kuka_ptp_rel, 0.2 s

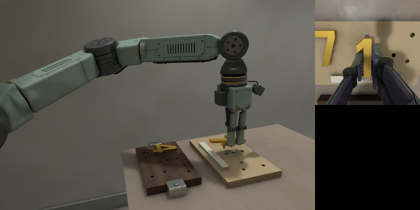R joints -38 107 95 80 72 89 -34, 815 -30 62, 0 0 -100, -13 -99 0, 12. Torso joints 561. Camera 452 -486 320, 30 92 -26, 94 -33 -8

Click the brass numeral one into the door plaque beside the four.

PTP_REL {A1 -4.51, A2 1.79, A3 -2.03, A4 6.90, A5 -1.40, A6 -0.12, A7 -2.64}
GRIP(0.1)
